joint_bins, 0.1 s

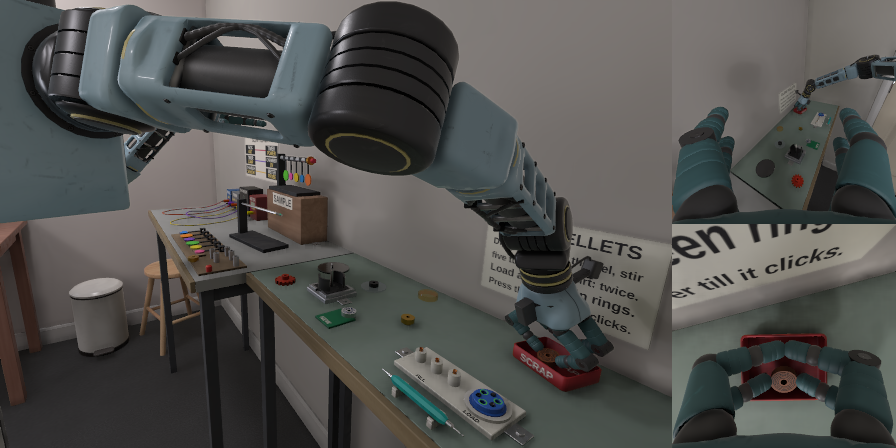R joints 76 76 -102 70 -98 45 -59, 507 -598 19, 33 -20 -92, -50 -87 0, 0, tips 19 -6 109, 19 7 109, -19 20 109, -19 -20 109. L joints 26 37 -2 124 -76 67 -122, 443 91 381, 25 -96 -13, -97 -25 -4, 112, tips 19 66 131, 19 -66 131, -19 -66 131, -19 66 131. Torso joints 741. Base. Camera -57 -646 316, 73 64 -22, 66 -75 2

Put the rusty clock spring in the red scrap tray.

128 127 126 127 129 127 128 0 128 128 128 128 128 128 128 128 128 128 128 128 128 128 128 128 128 128 128 255 128 128 128 128 128 128 128 128 128 128 128 128 128 128 128 128
